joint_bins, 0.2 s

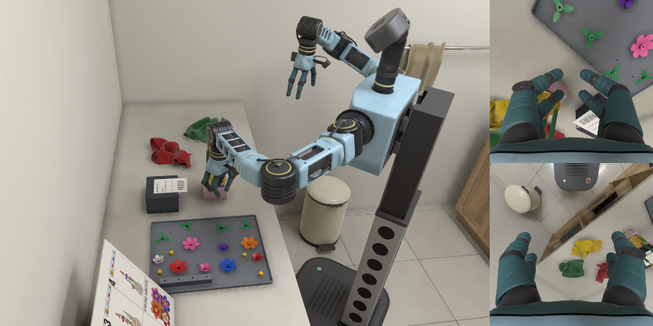R joints 99 24 -63 110 109 -115 2, 344 -50 1189, 0 0 -100, 0 100 0, 112, tips 19 -66 131, 19 66 131, -19 66 131, -19 -66 131. L joints 75 80 -81 112 -94 85 112, 417 366 959, 0 -1 -100, 17 98 -1, 23, tips 19 20 131, 19 -19 131, -19 -20 131, -19 20 131. Torso joints 733. Base. Camera -180 1256 1855, 40 -70 -59, -85 -53 6

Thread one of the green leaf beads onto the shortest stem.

128 128 128 128 128 128 128 255 128 128 128 128 128 128 128 128 128 128 128 128 122 130 128 99 130 120 108 54 128 128 128 128 128 128 128 128 128 128 128 128 128 128 128 128
